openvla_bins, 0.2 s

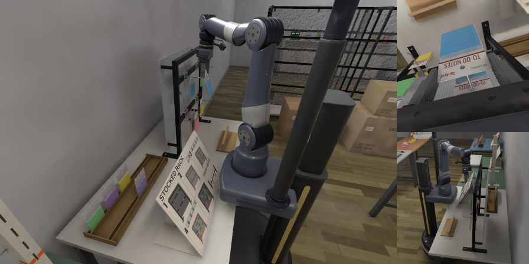R 33 -301 987, -5 84 54, -27 51 -82, 81. Base. Camera 749, 1 -85 -53

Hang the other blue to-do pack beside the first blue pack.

123 132 132 129 126 132 178 128 128 128
